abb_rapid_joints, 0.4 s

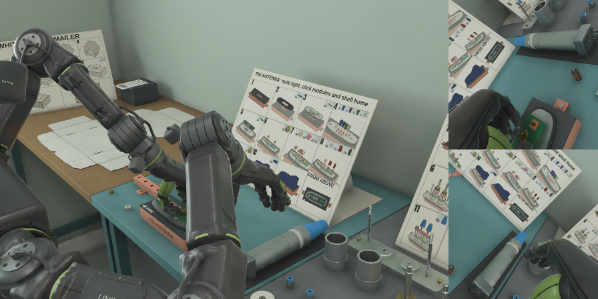R joints 109 72 -73 121 -90 88 -139, 409 -275 152, 0 1 -100, 98 18 1, 96, tips 15 -12 123, 21 106 124, 4 106 125, -13 107 122, -28 104 102. L joints 139 12 -124 116 89 -40 76, 411 -37 53, -1 3 -100, -87 49 2, 8, tips 18 -30 107, 18 -63 108, 6 -43 74, -10 -40 66, -21 -39 59. Torso joints 229. Base. Camera -93 -928 641, 53 75 -40, 80 -59 -6
T_ROB_R: MoveAbsJ [108.8,71.6,-72.5,121.3,-90.4,88.3,-139.3], vmax, fine, tool0;
T_ROB_R: g_MoveTo 96.0;
T_ROB_R: Set_thumb [15.0,-12.1,123.1];
T_ROB_R: Set_index [21.1,105.7,124.2];
T_ROB_R: Set_middle [3.9,106.3,125.3];
T_ROB_R: Set_ring [-12.5,106.7,121.6];
T_ROB_R: Set_little [-28.2,104.4,102.2];
T_ROB_L: MoveAbsJ [139.2,11.6,-124.2,115.9,88.7,-39.8,76.0], vmax, fine, tool0;
T_ROB_L: g_MoveTo 8.0;
T_ROB_L: Set_thumb [18.0,-30.3,106.7];
T_ROB_L: Set_index [17.7,-63.4,108.1];
T_ROB_L: Set_middle [5.9,-43.3,73.8];
T_ROB_L: Set_ring [-9.8,-40.1,65.8];
T_ROB_L: Set_little [-21.4,-38.9,59.1];
Set_torso [229.1];
Set_base [0.0,0.0,0.0];

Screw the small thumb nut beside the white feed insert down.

T_ROB_R: MoveAbsJ [108.8,71.6,-72.5,121.2,-90.4,88.3,-139.3], vmax, fine, tool0;
T_ROB_R: Set_thumb [14.9,-12.0,123.1];
T_ROB_L: MoveAbsJ [136.4,-0.8,-116.7,107.6,96.3,-72.7,118.2], vmax, fine, tool0;
T_ROB_L: Set_thumb [17.9,-30.0,106.5];
T_ROB_L: Set_index [18.4,-63.1,108.3];
T_ROB_L: Set_middle [5.8,-43.5,73.7];
T_ROB_L: Set_ring [-9.9,-40.2,65.4];
T_ROB_L: Set_little [-21.0,-39.2,59.2];
Set_base [0.1,0.0,0.0];
